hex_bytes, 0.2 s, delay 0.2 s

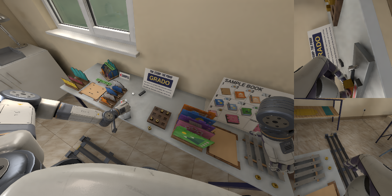R 467 420 97, 31 92 25, 34 14 -93, 96, tips 15 -12 123, 21 106 124, 4 106 125, -13 107 122, -28 104 102. L -173 625 442, -24 57 79, -96 1 -29, 7, tips 15 -31 124, 16 -60 125, 7 -45 62, -10 -42 56, -22 -42 51. Base. Head 10 50. Camera 1427, 0 77 64, 100 0 0

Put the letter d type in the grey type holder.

80080080080080080000080080080080080080080080080080080080080080080081880382B800800800FFF800800800800800800800800800800800800800800800800800800800800
